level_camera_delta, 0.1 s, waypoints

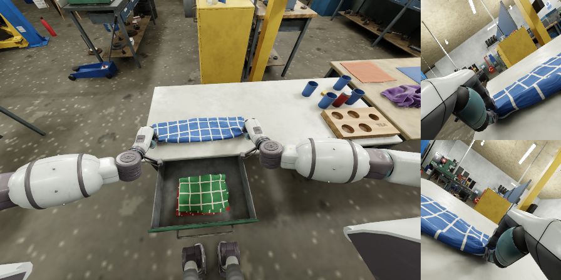R 189 604 454, -4 86 51, -8 -51 86, 0, tips 21 44 154, 28 63 155, 8 61 155. L -289 606 411, -5 86 50, 7 50 -86, 0, tips 21 -41 153, 30 -60 154, 5 -59 153. Base. Camera 1443, 0 83 55, 100 0 0

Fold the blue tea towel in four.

R500501494500500500500t504534486i500478490m499489494 L501502493t504468488i498518491m501508496 B500500500
